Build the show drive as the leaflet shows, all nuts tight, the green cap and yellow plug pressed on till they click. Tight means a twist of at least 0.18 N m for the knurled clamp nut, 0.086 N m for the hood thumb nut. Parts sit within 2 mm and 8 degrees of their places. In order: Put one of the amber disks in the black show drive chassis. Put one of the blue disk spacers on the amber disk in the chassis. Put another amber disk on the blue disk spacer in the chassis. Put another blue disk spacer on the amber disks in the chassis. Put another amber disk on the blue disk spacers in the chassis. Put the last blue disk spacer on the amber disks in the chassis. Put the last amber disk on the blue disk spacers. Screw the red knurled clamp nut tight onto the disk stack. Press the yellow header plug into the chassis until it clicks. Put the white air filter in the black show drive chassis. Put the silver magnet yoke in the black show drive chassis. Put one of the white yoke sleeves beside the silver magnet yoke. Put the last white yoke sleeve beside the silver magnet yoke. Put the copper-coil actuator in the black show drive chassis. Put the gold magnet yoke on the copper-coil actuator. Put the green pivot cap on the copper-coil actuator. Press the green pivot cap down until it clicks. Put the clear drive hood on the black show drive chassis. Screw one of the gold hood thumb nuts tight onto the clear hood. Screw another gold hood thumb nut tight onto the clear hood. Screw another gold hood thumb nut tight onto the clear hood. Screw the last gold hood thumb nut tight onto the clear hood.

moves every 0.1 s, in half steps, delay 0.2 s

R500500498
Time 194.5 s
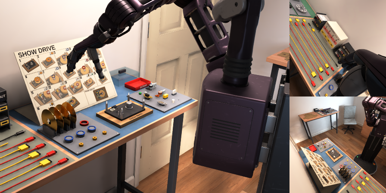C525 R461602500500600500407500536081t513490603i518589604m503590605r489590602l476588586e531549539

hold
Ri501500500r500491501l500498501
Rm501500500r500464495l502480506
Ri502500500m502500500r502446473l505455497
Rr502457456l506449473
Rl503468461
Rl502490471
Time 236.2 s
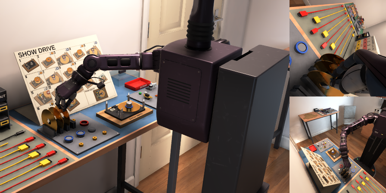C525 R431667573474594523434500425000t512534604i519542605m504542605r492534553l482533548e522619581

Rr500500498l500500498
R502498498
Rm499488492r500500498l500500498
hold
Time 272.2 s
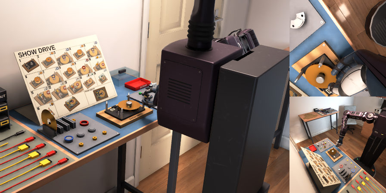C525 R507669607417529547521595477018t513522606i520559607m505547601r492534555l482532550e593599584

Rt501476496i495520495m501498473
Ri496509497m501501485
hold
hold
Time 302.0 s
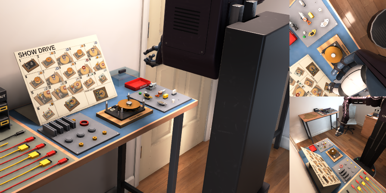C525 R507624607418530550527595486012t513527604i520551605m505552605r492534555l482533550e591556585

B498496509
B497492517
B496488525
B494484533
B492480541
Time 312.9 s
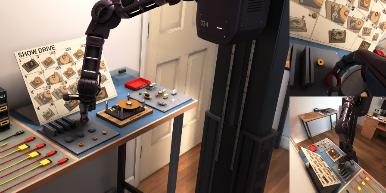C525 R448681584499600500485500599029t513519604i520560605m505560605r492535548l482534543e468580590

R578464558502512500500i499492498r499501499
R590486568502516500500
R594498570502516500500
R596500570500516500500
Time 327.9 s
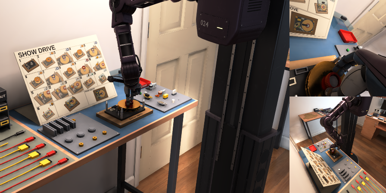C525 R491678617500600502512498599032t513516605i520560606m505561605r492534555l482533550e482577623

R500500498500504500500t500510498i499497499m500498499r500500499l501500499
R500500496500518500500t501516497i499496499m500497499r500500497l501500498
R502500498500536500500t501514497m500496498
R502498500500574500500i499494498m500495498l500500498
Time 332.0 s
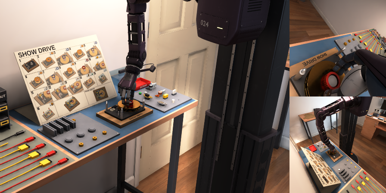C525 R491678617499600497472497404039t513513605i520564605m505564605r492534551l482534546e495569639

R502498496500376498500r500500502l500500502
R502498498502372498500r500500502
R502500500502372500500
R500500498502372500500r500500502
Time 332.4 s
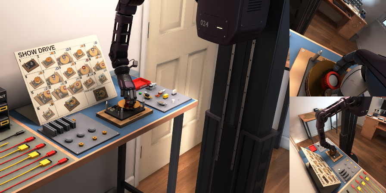C525 R491678617501600497562497422038t513514604i520565605m505564605r492534553l482533549e488570633

R500498498502370498500r500500501
R500498496502372498500
R500500496502372500500
R502500496500370500500e480514470
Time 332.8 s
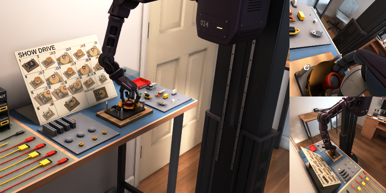C525 R491678617502600500600498499038t513514604i520565605m505564605r492534555l482533550e484573627

R500498496500372500500
R500498496500372500500
R500500496502372500500
R502500496502398500500
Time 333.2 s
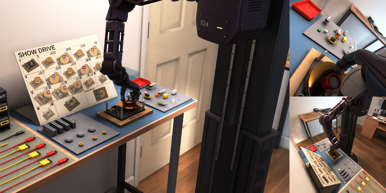C525 R491678617502600501572498570038t513514604i520565605m505564605r492534555l482533550e481574623

R502498496500446500500
R502498496500484500500
hold
hold
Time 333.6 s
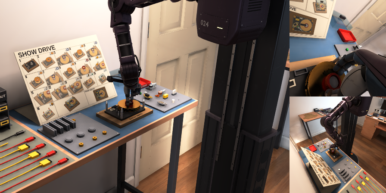C525 R491678617500600502512498599038t513514604i520565605m505564605r492534555l482533550e481577622

R502500498
hold
Rt500505500i500495500m500495500
hold
Ri500495500m500495500
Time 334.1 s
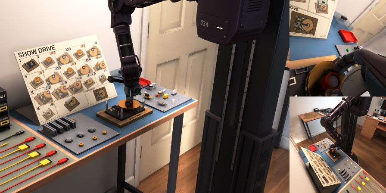C525 R491678617500600502512498599038t513514604i520565605m505564605r492534555l482533550e481577621

Rt500499500i500495500m500495500
R500498500500502500500i500495500m500500499
Rt500504499i499499499m500498499
R500500498500510500500t501511499i499498499m500497499r500500498l500500498
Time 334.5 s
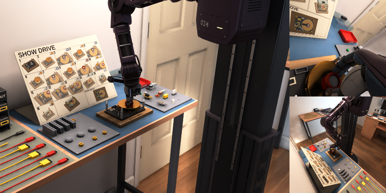C525 R491678617500600502512498599031t512515604i521559606m505559606r492534555l482533550e481577621

R502500498500524500500t501512498m500496499l501500498
R502500498500554500500t501508499m500497499r500500497
R502500500502592500500l501500498
R502498500500618500500r500500498
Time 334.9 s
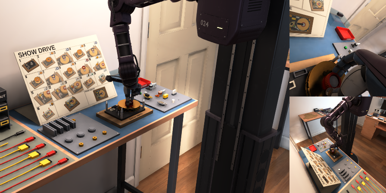C525 R491678617501600502523498597030t512517604i520559605m505559605r492534554l482533549e481577622

R502498498500626500500t501508499m500496499r500500498l500500498
R502500498500626500500t502509499i499497500r500500498l500500498
R502498498500628500500t502510498i499496499m500495498r500500498
R502498496500628502500r500500498l500500498
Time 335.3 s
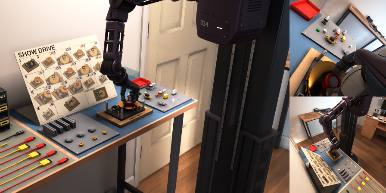C525 R491678617502600501586497551030t512517604i520559605m505560605r492534551l482533546e482574624

R502500496500626502500r500501498
R500498496500626500500l500501498
R500498496498628500500
R500498496498628500500
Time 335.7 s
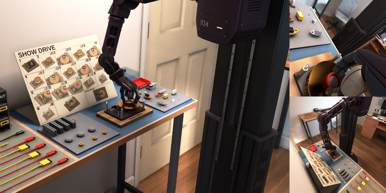C525 R492678617502600499589498455030t513517604i520559605m505559605r492534548l482533544e486572631

R498498498500626502500m499495499r500501499l500501499
R498498496500620502500
R498498496500620500500e516492516
R498498496498618500500
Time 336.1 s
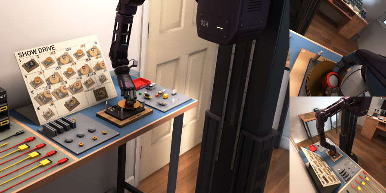C525 R491678617500600498523498403030t513517604i520559605m505559605r492535547l482535543e492569636

R496498496500620502500e530500522
R496498496500622502500t499510499r499501499
R498498498500626500500
R498498500500628502500
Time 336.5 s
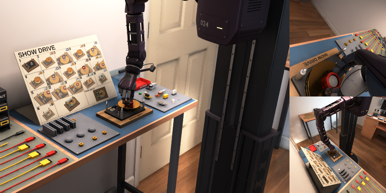C525 R491678617499600498453498412029t513516604i520559605m505558605r492535547l482535543e495569639

R498500500502628500500
R498500500502618500500
R500500500502574500500
R500500500502528500500
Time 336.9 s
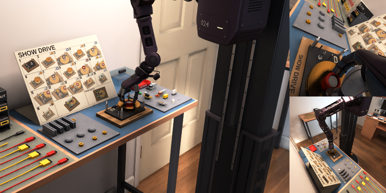C525 R491678617498600499401498489029t511516605i520559605m505558605r491536547l482535542e501573641

hold
hold
Rt501508499i500497500m500497500
R500500500500496500500t500502500i500499500m500499500
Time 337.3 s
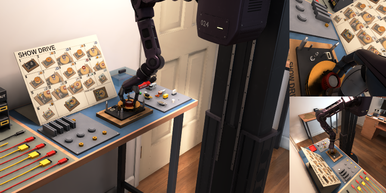C525 R491678617498600500400498501029t512517605i520559605m505558605r491536547l482535542e501574641

R500500500500482500500t500499500i500501500m500501500
R500500498500462500500t500497500i500504500m500504500
R498500498500426500500t499496500m500504500
R498500496498394500500
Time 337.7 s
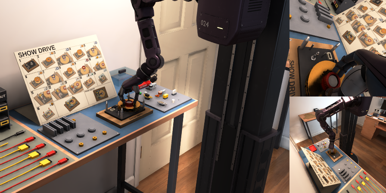C525 R491678617498600500400498494032t512515605i520560605m505559605r491536547l482535542e501574641

R500500496500378500500
R502500496500376500500
R504500498500380498500e476492486
R502500498502382498500e468498478
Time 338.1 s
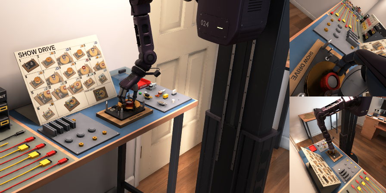C525 R491678617498600498437497423038t512512605i520563605m505563605r491536547l482535542e498569640

R502500498502382498500
R500500498500382500500
R502500500500382498500t500501500i500501500m500501500r500499502l500499502
R502500498500376498500
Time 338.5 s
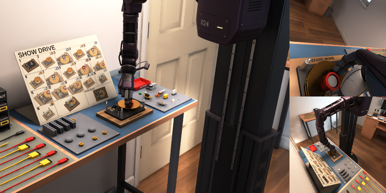C525 R491678617500600498503498400039t511512605i520563605m505563605r491536547l482535542e493569637

R502500498502372498500t500501499
R502500498502372498500r500500501
R500500498502374498500
R500498498502370500500r500500502l501500501
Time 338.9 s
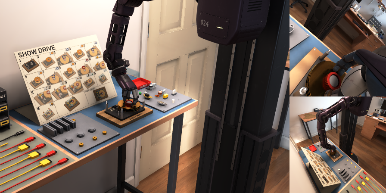C525 R492678617502600498584498446038t512513604i520564605m505564605r491535549l481534544e487571631

R502498496500370500500t500501500r500499504l500500502
R502498496500370500500m501501500l500500503e476510470
R500500496502370498500t501501501i500501500r500499504
R498500496502370500500r500500502
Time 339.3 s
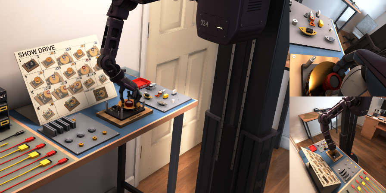C525 R492678617502600500595498531038t512513604i520564605m505564605r491534552l481534546e483573626

R500500496502370500500r500500502l500500501
R502500496500372500500
R502500494500398500500l501500501
R502500494500444500500t499500499
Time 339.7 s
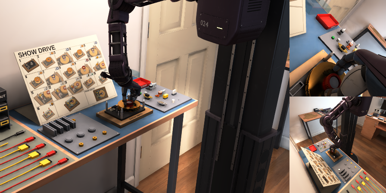C525 R491678617501600502546498589038t513514605i520565605m506565605r491534555l481534548e481575623

R502500496
hold
Rl500499501
Rt500504500i500495500m500495500
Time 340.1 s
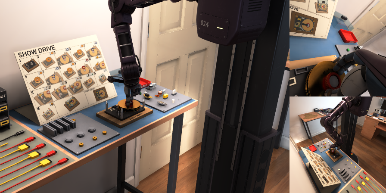C525 R491678617500600502512498599038t513514604i520565605m506565605r491534555l482534549e481577622

Rl500499501
Rt500504500i500495500m500495500
Rt500499500i500495500m500495500
Ri500495500m500499500
Rt500503500i499499500m500499500
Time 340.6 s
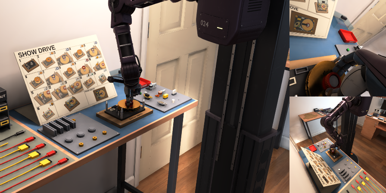C525 R491678617500600502512498599032t513516604i520560605m506560605r491534555l482533550e481577622

R500498498500504500500t500510499i499499499m500498499r500500499l501500499
R500498496500518500500t501511499i499498499m500496499r500500497l501500498
R500500498500538500500t501508499m500497499
R502500500500574500500t501508499i500496500m500495499l501500498
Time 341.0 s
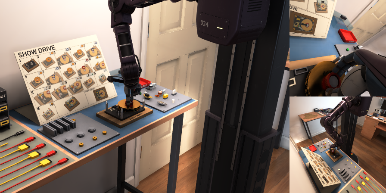C525 R491678617501600502517498599030t512517604i520559605m506560606r491534554l482533549e481577622

R502498500500604500500r500500498l500500498
R502498498502624500500t502509498i499495499m499495498r500500498
R502500498500628500500t502511498m499494498r500500498l500500498
R502500496500628500500t503512498r500500498
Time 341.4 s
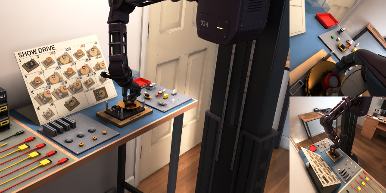C525 R491678617502600502573498569030t511516604i520558606m506559606r492534551l482533546e482575624

R502498496500630500500t504511498i499495499r500500498l501501498
R502498496500628500500t506511498r500501498
R500498500500628502500l500501499
R500498500500626502500
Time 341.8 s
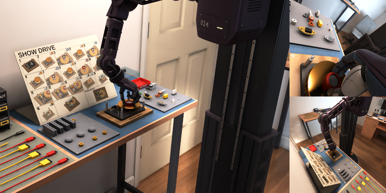C525 R492678617503600500600497497029t510517604i520559606m505559605r492534549l482533544e484573627

R500498500498626500500
R500498498498626500500t505510498i499493498r500501499l500501499
R500498498500626500500
R502500498500622500500
